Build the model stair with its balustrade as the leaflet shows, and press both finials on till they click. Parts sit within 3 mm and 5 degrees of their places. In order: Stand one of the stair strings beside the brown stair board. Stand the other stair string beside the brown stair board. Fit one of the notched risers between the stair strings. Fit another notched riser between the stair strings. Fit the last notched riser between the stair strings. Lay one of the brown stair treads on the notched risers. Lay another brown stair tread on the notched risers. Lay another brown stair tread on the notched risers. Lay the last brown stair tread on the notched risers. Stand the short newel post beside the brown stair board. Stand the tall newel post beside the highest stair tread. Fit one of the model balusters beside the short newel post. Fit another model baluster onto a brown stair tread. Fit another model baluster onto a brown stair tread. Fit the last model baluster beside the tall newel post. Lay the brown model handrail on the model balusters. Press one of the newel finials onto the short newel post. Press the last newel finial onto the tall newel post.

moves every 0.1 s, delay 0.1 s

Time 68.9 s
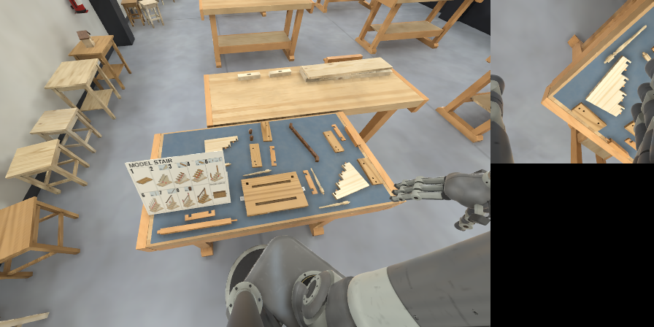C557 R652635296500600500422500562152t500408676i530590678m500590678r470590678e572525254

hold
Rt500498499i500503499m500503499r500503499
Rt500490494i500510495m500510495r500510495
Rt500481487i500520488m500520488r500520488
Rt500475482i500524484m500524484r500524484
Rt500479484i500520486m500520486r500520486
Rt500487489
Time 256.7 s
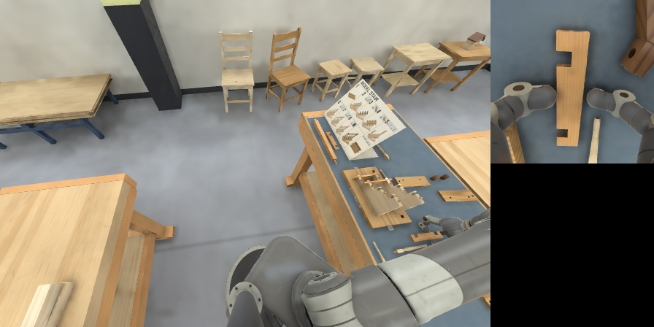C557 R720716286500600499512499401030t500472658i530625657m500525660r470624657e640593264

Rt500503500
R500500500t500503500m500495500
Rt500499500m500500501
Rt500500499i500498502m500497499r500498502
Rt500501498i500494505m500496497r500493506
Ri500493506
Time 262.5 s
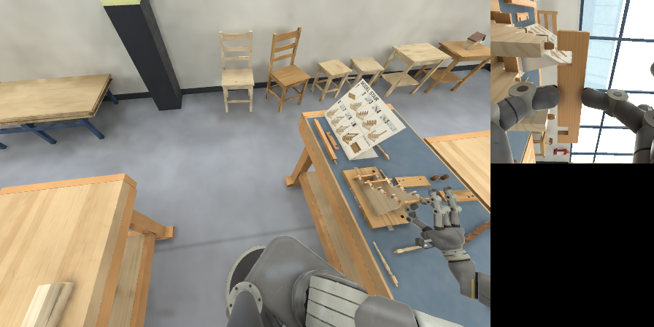C557 R677665311486498599500400498021t500475658i530595676m500519660r470595676e640586209

hold
hold
R500502500
R501503500499499500500
R501504500
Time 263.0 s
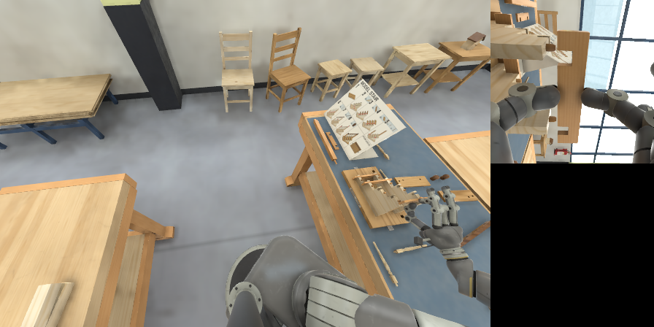C557 R677666312486499599500400499021t500475658i530595676m500519660r470595676e640586209

R501504500499500499500
R501504500
R500503500
R500503500
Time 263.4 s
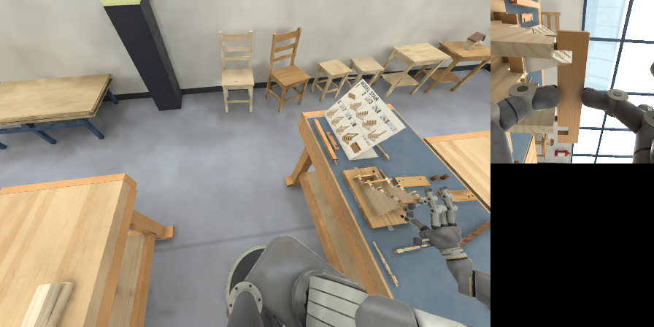C557 R677667312485500599500400500021t500475658i530595676m500519660r470595676e641587210

R500503500
hold
hold
hold
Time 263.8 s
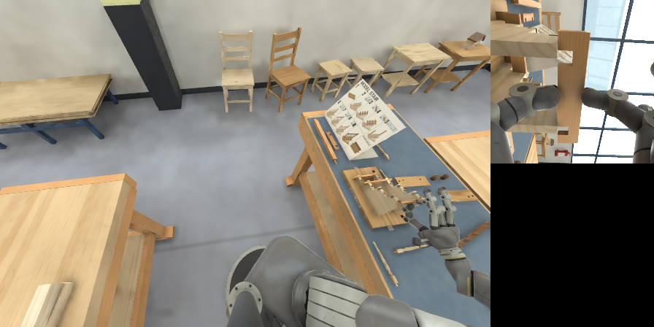C557 R677668312485500599500400500021t500475658i530595676m500520660r470595676e641588210

Rt500502499m500496498
Rt500499500m500499500
Rt500498500m500502500
Rt500497500m500503500
Rt500495500m500505500
Rt500491501i500511494m500510500r500511494
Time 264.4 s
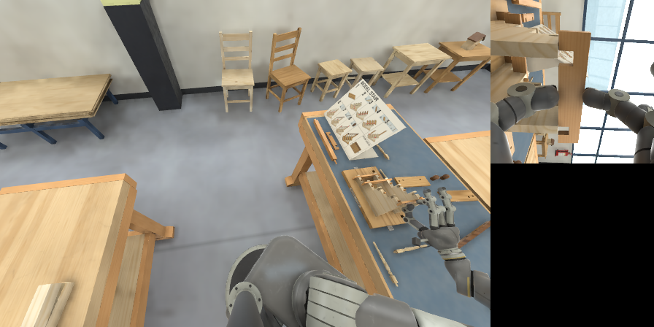C557 R677669312485500599500400500026t500473658i530595676m500522660r470595676e641588210

Rt500493500i500517491m500509500r500517491
Ri500517490r500517490
Ri500516489r500516490
Ri500514490r500514490
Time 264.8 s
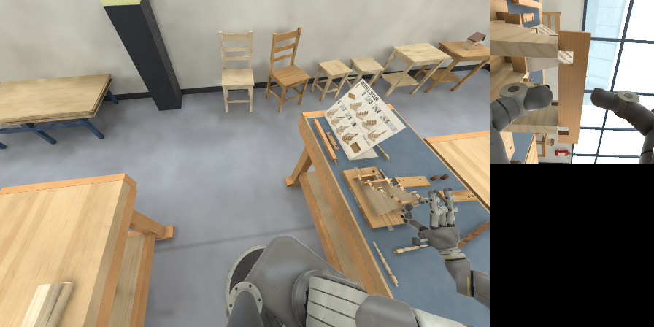C557 R677668312485500599500400500041t500466658i530613666m500531660r470614666e641588210

Ri500511492r500510492
Rr500505495
Ri500502498r500503497
Ri500501499r500505496
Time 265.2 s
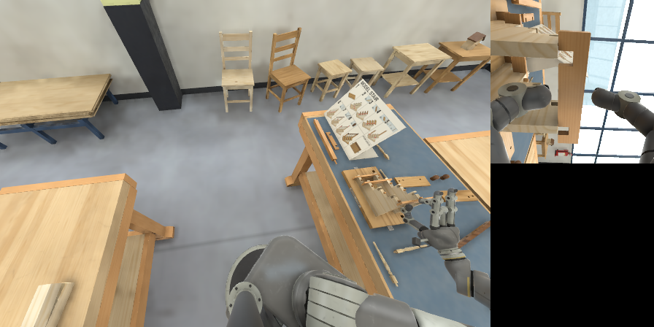C557 R677668312485500599500400500042t500466658i530623659m500531660r470620661e641588210

Rt500501500r500505496
R500500498i500504496r500504496
R501500493i500503497r500501499
R502500487r500501499
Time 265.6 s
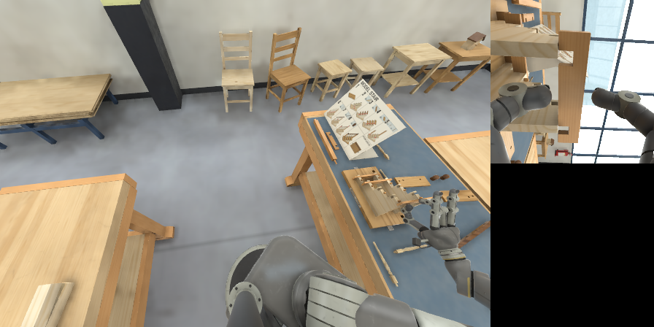C557 R677668310485500599500400500042t500466658i530622659m500531660r470623659e641588209

R503500481i500503497r500503497
R503500481r500503497
R502500485500499500500
R501500491i500504496
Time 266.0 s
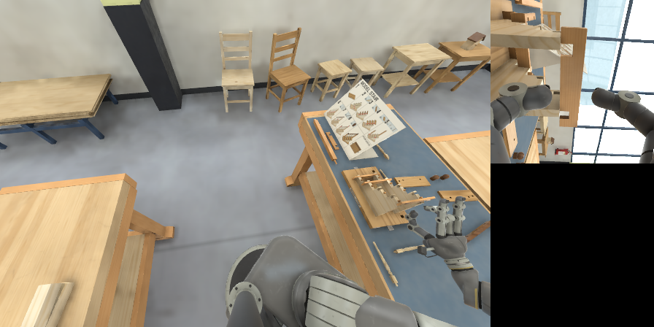C557 R678668303485500599500400500041t500466658i530622659m500531660r470622659e640588206

R500500496
hold
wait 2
Rt500498503i500502498m500503502r500502498
Rt500490511i500495505m500515512r500494505
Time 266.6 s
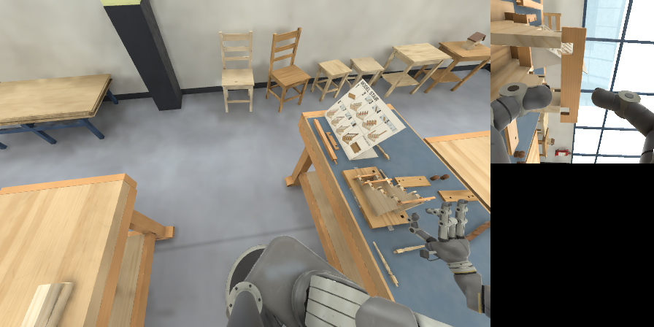C557 R678668302485500599500400500042t500466658i530622659m500532661r470622659e639588205

Rt500465521i500482513m500536519r500482513
Rt500453517i500473516m500545516r500479514
Rt500453507i500475513m500538506r500477512
Ri500484507m500521500
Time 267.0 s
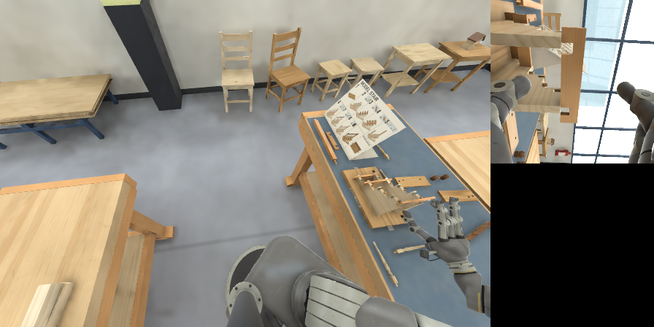C557 R678668302485500599500400500131t500423679i530597675m500577680r470598677e639588205

Rt500484497i500493503m500512498
Rt500494498m500508498r500499499
Rm500505499
R500500501499500500500t500508500i500490500m500491500r500491500
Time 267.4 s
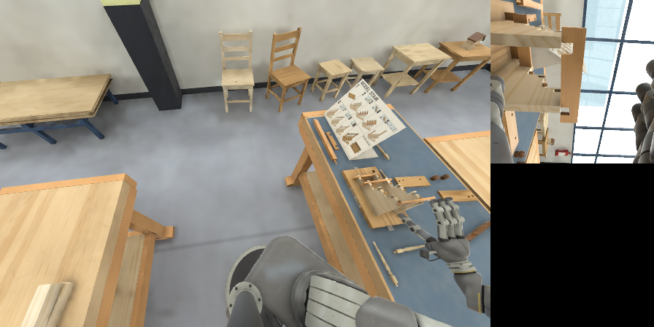C557 R678668302485500599500400500152t500408676i530591678m500590678r470591678e639588205

R500499501497500500500t500511500i500488500m500487500r500487500
R500497501494500499500t500511500i500489500r500488500
R500496501491500498500t500509499i500489499m500490499r500489499
R500495502487500498500t500507499i500489500m500489500r500489500
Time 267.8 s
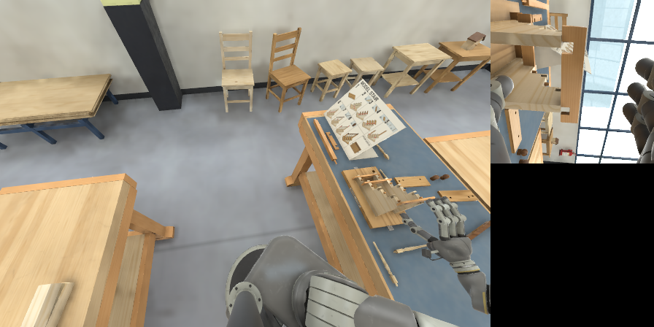C557 R678668302485509598498400508132t500420676i530576678m500575678r470576678e638581208

R500493503483500498500t500507499i500489500m500488500r500488500
R499492504481500497500t500507500i500488500m500488500r500487500
R499492504481500497500t500508500i500488500m500488500r500488500
R501492504480500497500t500508500i500488500m500488500r500488500
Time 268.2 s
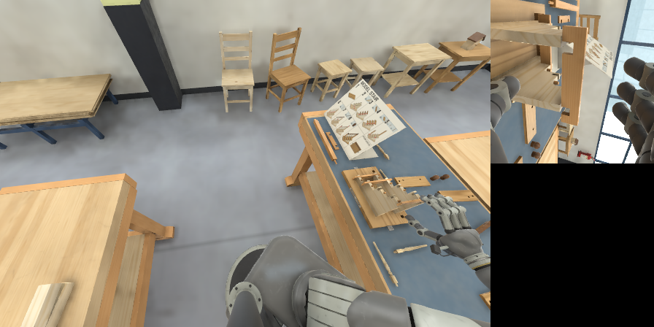C557 R678665303486535593495406534109t500428676i530562678m500561678r470561678e631563219

R500492504480500497500t500509500i500488500m500488500r500488500
R500492505480500497500t500510500i500488500m500488500r500488500
R500492505480499497500t500510500i500488500m500488500r500488500
R500492505480499497500t500511500i500488500m500488500r500488500e477476528
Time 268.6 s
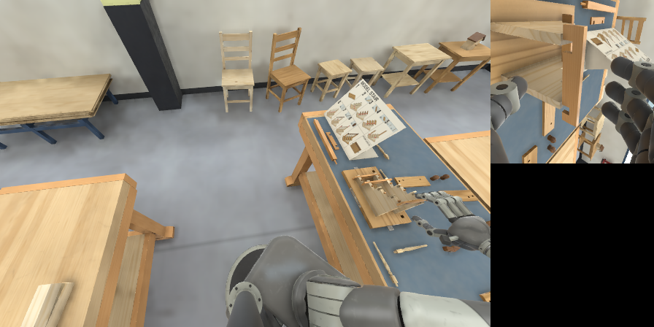C557 R679663305488561578491421561085t500438676i530548678m500547678r470547678e621549232

R500493505480500497500t500511500i500488500m500488500r500488500e477479527
R500493505480500497500t500511500i500488500m500488500r500488500
R500493505481500497500t500511500i500488500m500488500r500488500
R500494505482500497500t500512500i500488500m500488500r500488500
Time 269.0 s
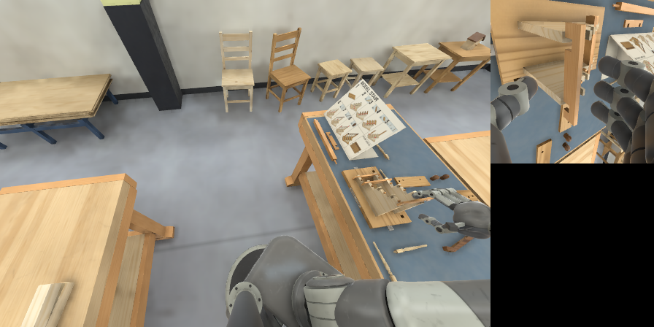C557 R679660306491582557488442581059t500450676i530533678m500532678r470533678e612542244

R500494505481500497500t500512500i500489500m500490500r500489500
R499494506480500497500t500512500i500495500m500495500r500495500
R499493507480500497500t500512500i500495500m500496500r500496500
R500492508481500497500t500513500m500498500
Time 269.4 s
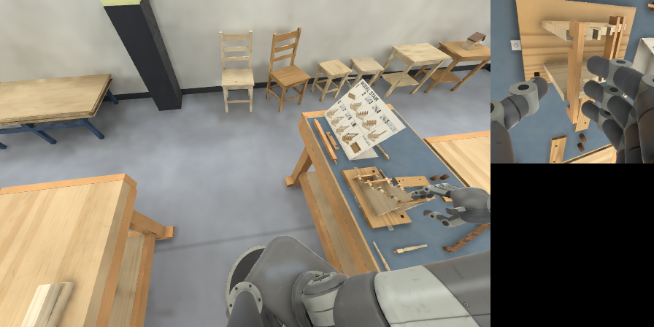C557 R679657308495595532486468594037t500463676i530524678m500524678r470523678e604539256

R500490508483500497500t500513500i500498500
R500490508486501498500t500503499i500498500m500498500r500498500
R501492508490501499500t500503500i500500499m500499500r500500499
R501497507494500499500t500502499i500499500r500499500
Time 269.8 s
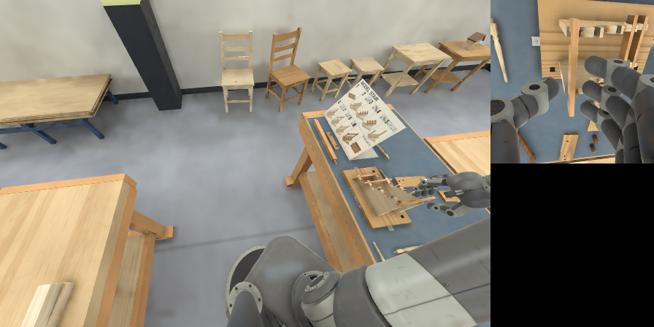C557 R679653311498599512486488598026t500472676i530522678m500521678r470521678e601540265

R500501505497500500500t500506498i500498499m500498499r500498499e498504512
R499503504t500501500i500501500m500501500r500501500
R499505502t500503500i500499500m500499500r500499500
Rt500504499i500498500m500498500r500498500
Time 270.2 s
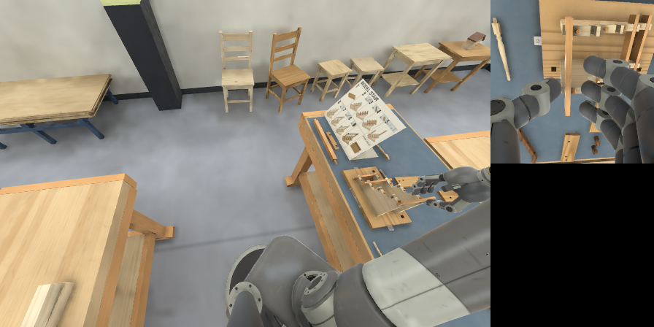C557 R679654313498600510487490599023t500475675i530521678m500521678r470521677e600541269

R501502499r500498500
Rt500500501i500501500m500502500r500502500
R500500500
hold
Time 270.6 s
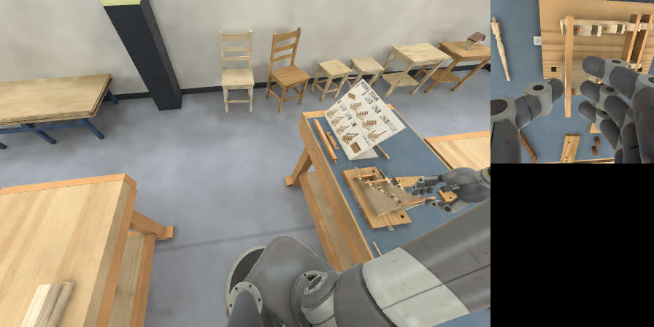C557 R679655313498600510486490599021t500477675i530521678m500521678r470521678e600541269

hold
hold
R500503500
R499507500500499500500e499502507
R499511499e498504511
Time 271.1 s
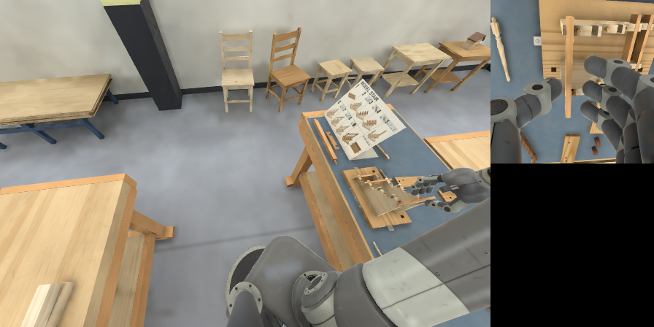C557 R679656313498600510486490599023t500476676i530521678m500522678r470522678e600542270

R500514500499499499500e501505508
R501514500e503505504
R500512500e503504503
R500511500e503503503
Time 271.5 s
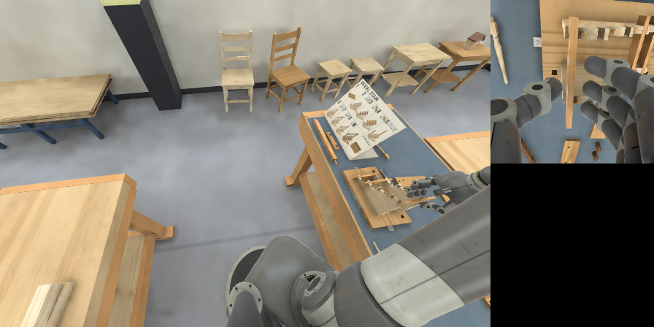C557 R679662313499600509485491598023t500476676i530521678m500522678r470522678e601544273

R499511500
R500508500
R500505500
hold
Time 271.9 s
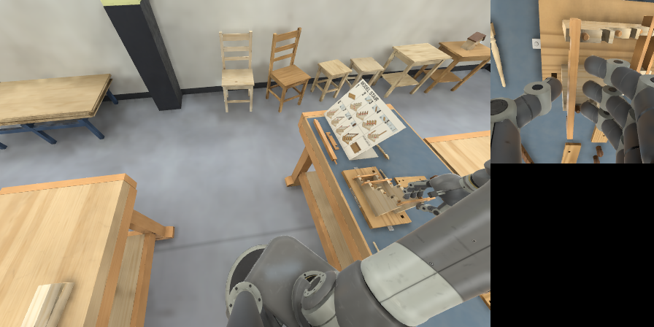C557 R679666313499600509485491598023t500476676i530521678m500522678r470522678e602545274

hold
hold
Rt500506499i500496500m500495500r500496500
hold
Rt500505500i500496500
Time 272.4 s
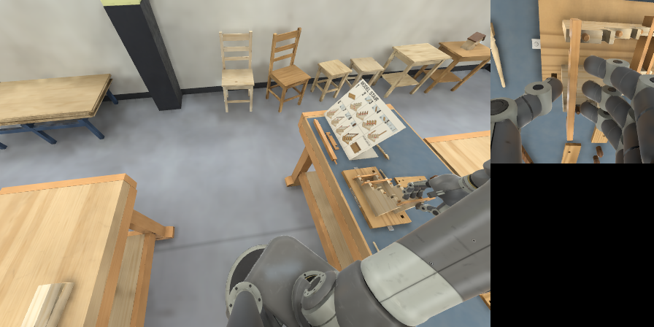C557 R679666313499600509485491598017t500479676i530519678m500519678r470520678e602545274

Rt500505500i500496500m500495500r500496500
Rt500504500i500496500m500495500r500496500
Rt500505500i500496500r500496500
Rt500505500i500496500m500495500r500496500
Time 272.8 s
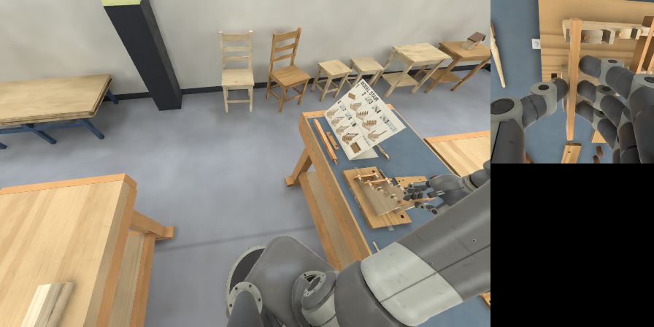C557 R679666313499600509485491598007t500484676i530515678m500514678r470516678e602545274

Ri500496500m500495500r500496500
Rt500499500i500496500m500500499r500496500
Rt500506497i500498499m500497498r500498499
Rt500517492i500493497m500492496r500494497
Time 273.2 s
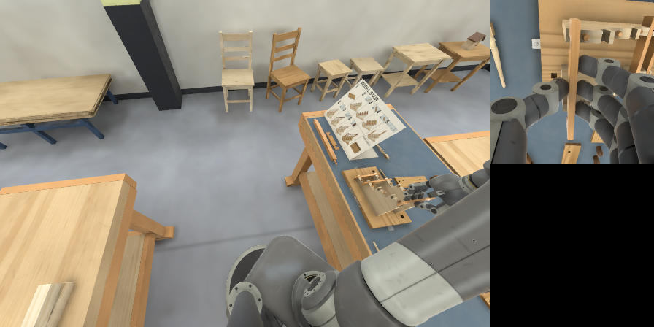C557 R679666313499600509485491598005t500484676i530512678m500513678r470513678e602545274

Rt500527486i500489495m500487495r500489495
Rt500528485i500486494m500485494r500487494
Rr500486494
hold
Rm500485494
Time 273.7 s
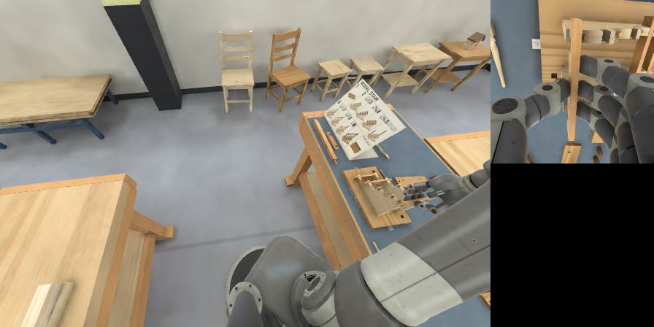C557 R679666313499600509485491598002t500487675i530512678m500512677r470513677e602545274

hold
R500499500
R500497500
R500495502
R499493505
R497495512
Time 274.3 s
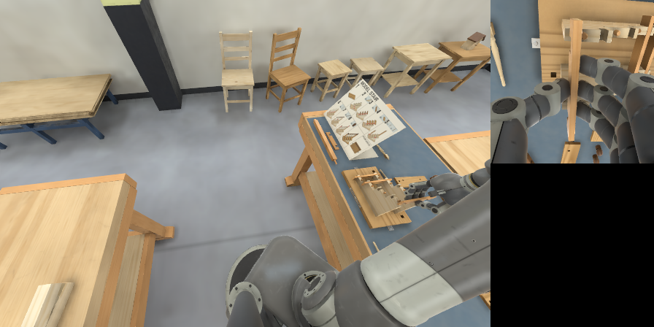C557 R679664314499600509485491598002t500487675i530512678m500512677r470513677e602545274

R496500520
R495506527
R494512532e499512520
R493516531501501500500e498514523
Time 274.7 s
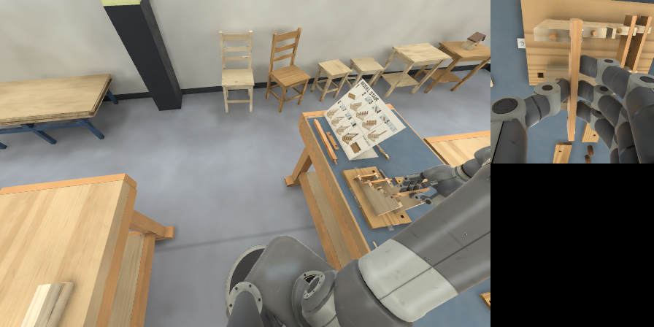C557 R677666325499600509485491598002t500487675i530512678m500512677r470513677e601548280

R493517528
R495516521
R497515513
R498511506
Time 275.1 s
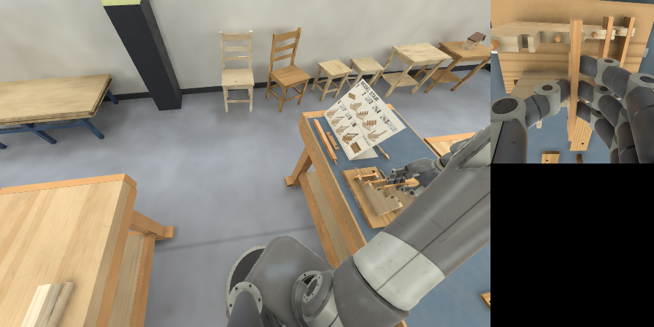C557 R675674334499600509486491599002t500487675i530512678m500512677r470513677e602554287

R499506502501500500500
R499503501
R500501500
hold
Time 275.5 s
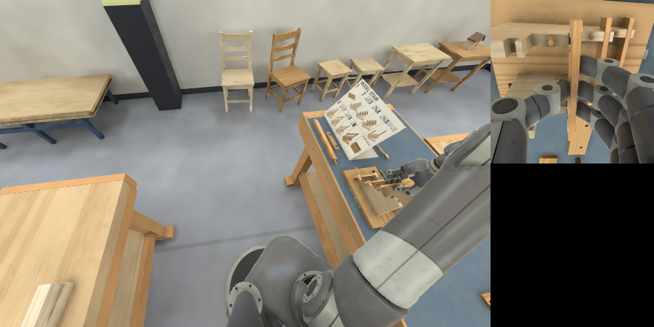C557 R674675335499599510486490598002t500487675i530512678m500512677r470513677e602554287

hold
R499501499500501500500
R499502498i500485493
R499505499
R500508500
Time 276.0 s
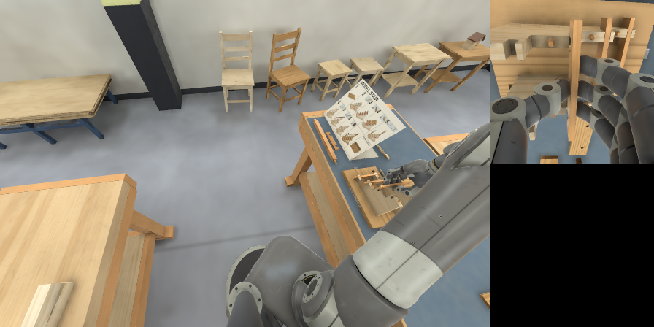C557 R674676335499599510487490599002t500487675i530512678m500512677r470513677e602554288

R500509500
R500508500
R500505500
R500504500
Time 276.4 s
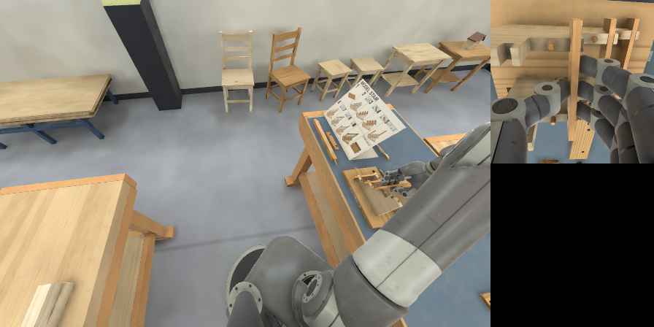C557 R674680335499599510487490599002t500487675i530512677m500512677r470513677e603556289

R500504500
R500504499
hold
hold
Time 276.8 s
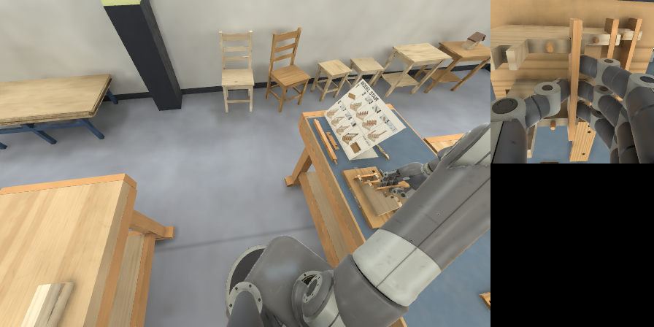C557 R674681335499599510487490599002t500487675i530512677m500512677r470513677e603557289

R500500500
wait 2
R500501500501500500500
R500503500
R500504500
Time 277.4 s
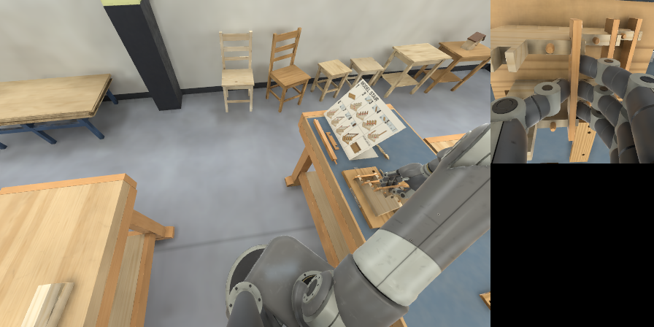C557 R674682335499599511487489599002t500487675i530512677m500512677r470513677e604557289

R500504500
R500504499
R500504499
hold
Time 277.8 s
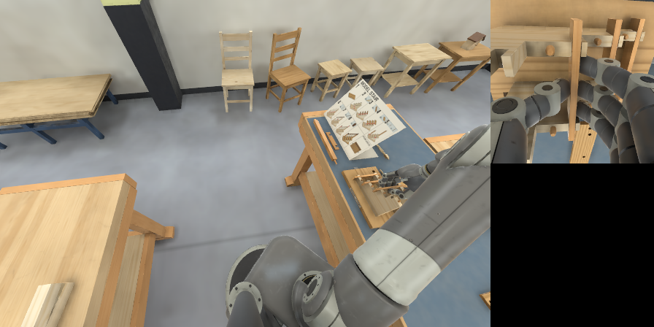C557 R674684335499599511487489599002t500487675i530512677m500512677r470513677e604558289

hold
Rt500520490i500489495m500489496r500489495
Rt500507497i500496499m500496499r500496499
Rt500499500i500501500m500501500r500501500
R500501500t500498500i500502500m500502500r500502500
Rt500497500i500503500m500503500r500503500
Rt500496500i500504500m500504500r500504500
Rt500491500i500507500m500508500r500508500
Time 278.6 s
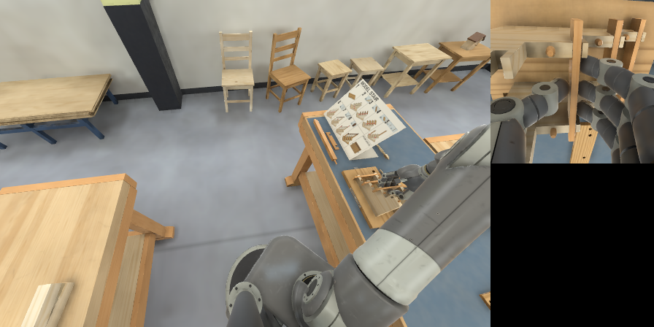C557 R674684335499599511487489599009t500484675i530516678m500516678r470516678e604558289

Rm500506500r500505500
Rr500504500
Ri500502500
hold
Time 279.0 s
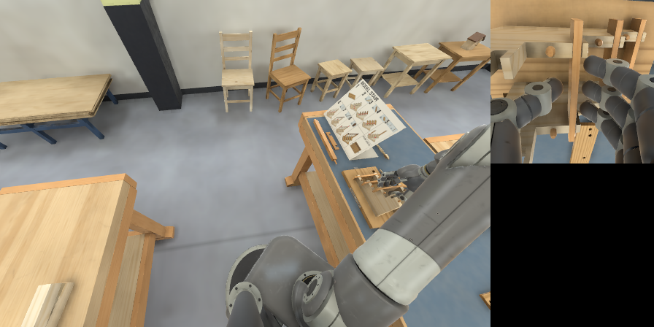C557 R674684335499599511487489599022t500476675i530521678m500522678r470522678e604558289

hold
R500495500
R500489500
R499481500e495490493
R499473500e494487491
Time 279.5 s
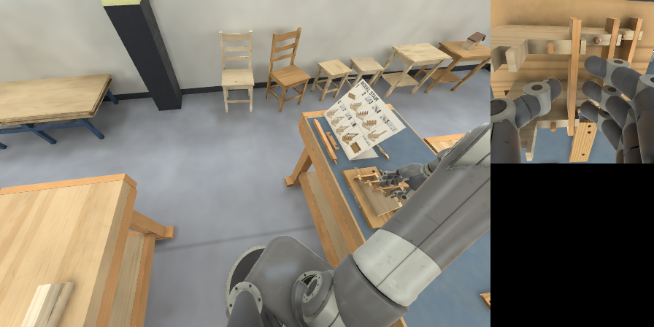C557 R674680335499599511487489599022t500476675i530522678m500522678r470522678e603555288

R500462500e490484490
R500454500e488482489
R500449500500500500500e487482487
R500447500e488483487
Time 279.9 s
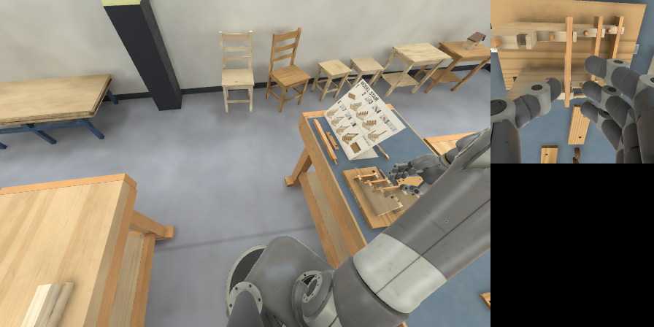C557 R674660335500599511487489599022t500476675i530522678m500522678r470522678e598547283

R500447500e489485488
R500448500e490487489
R500454501e493491491
R500463500
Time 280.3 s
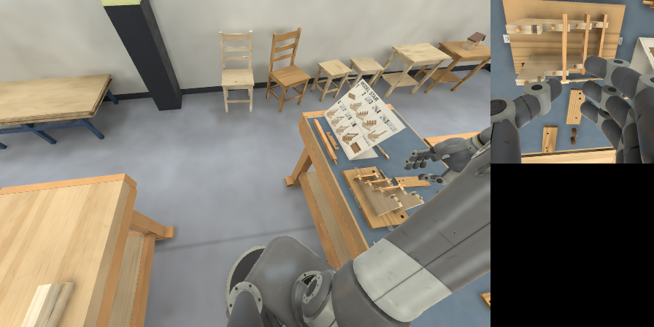C557 R674638335500599511487489598022t500476675i530522678m500522678r470522678e593541278

R500474500
R500483500
R500491501
hold
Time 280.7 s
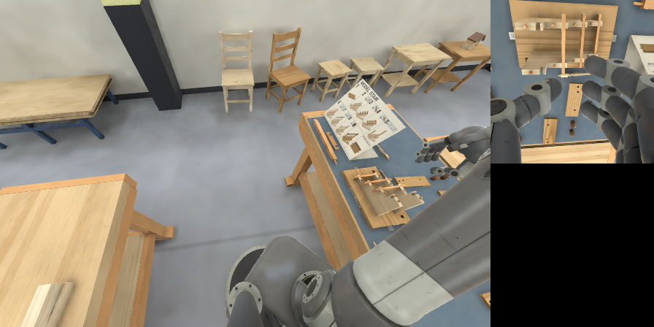C557 R674629335499599511487489599022t500476675i530522678m500522678r470522678e592540276

R500501500
hold
hold
B507500500
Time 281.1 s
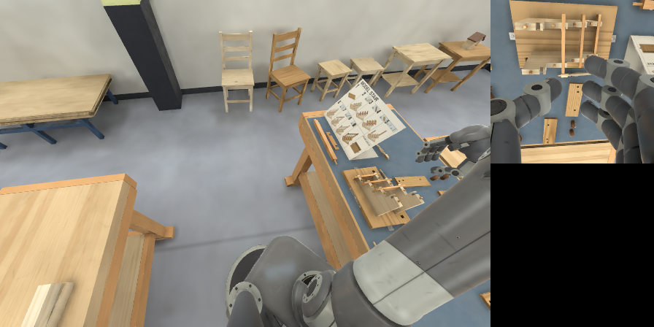C557 R674629335499599511487489599022t500476675i530522678m500522678r470522678e592540276

B519500500
B531500500
B542500499
B551500499
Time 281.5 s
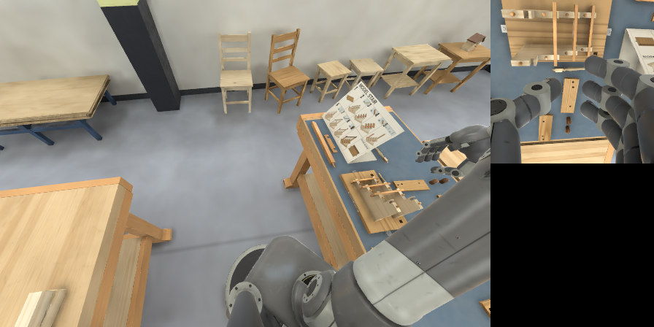C557 R674629335499599511487489599022t500476675i530522678m500522678r470522678e592540277

B557500499
B561500499
B562500499
B560500500
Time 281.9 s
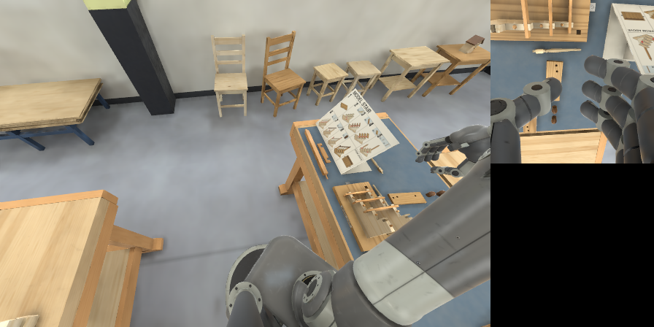C557 R674629335499599511487489599022t500476675i530522678m500522678r470522678e592540276

B554500500
B547500500
B537500499
B525500499
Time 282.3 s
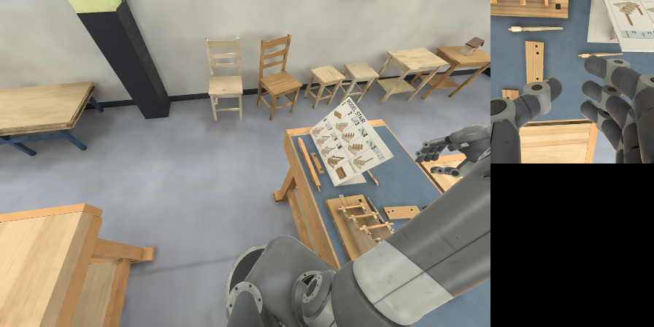C557 R674630335499599511487489599022t500476675i530522678m500522678r470522678e592540276

B512500500
hold
hold
hold
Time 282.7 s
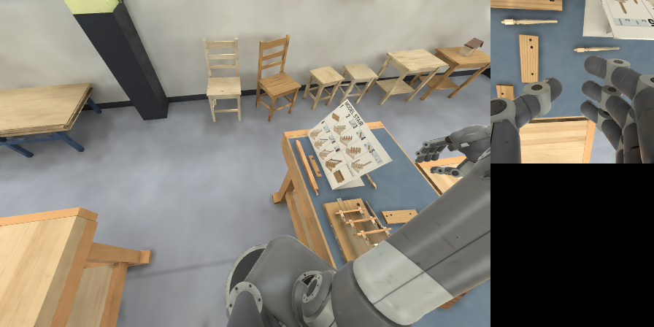C557 R674629335499599511487489599022t500476675i530522678m500522678r470522678e592540277

hold
R498500506502498500500t500493500i500507500m500507500r500506500
R495500512504496500500r500507500
R491500522507494499500
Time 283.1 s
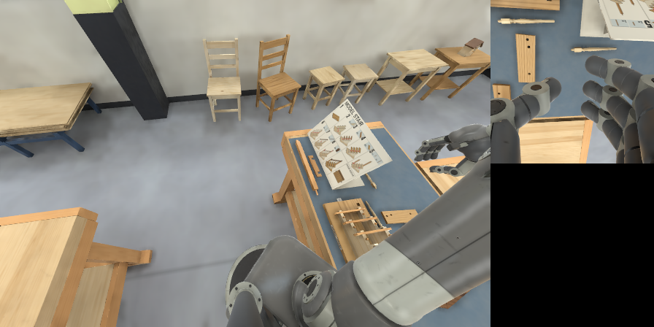C557 R673629337499599514484486598031t500472676i530526678m500526678r470526678e592540277

R487501534510491499500i500503500
R482500545514487498500
R480498552517485497500
R480496553517486496500
